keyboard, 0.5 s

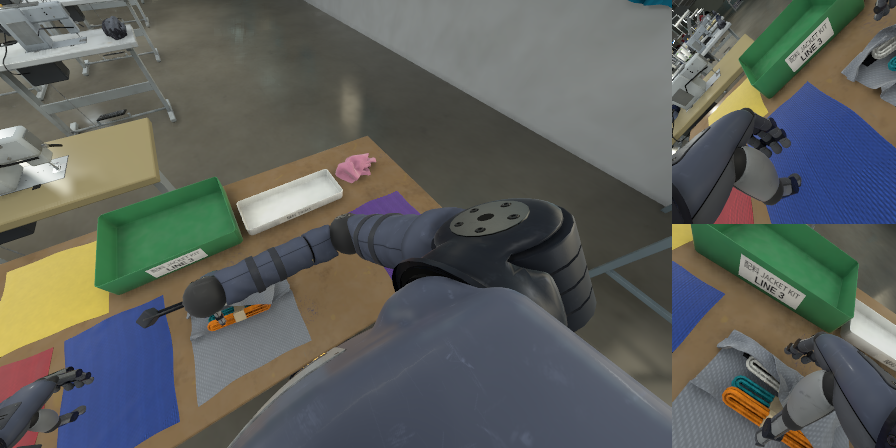R -320 621 167, -8 98 -19, -48 13 87, 96, tips 15 -12 123, 21 105 124, 4 106 125, -13 106 121, -27 103 103. L -540 597 -36, -2 100 5, 34 5 -94, 36, tips 15 -21 124, 21 -72 125, 4 -72 125, -12 -73 121, -27 -75 109. Base. Head -40 56. Camera 700, 0 83 56, 100 0 0

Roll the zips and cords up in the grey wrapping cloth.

R> d12 f6 s3 i13 e2 j2 index 1 1 -1 L> x1
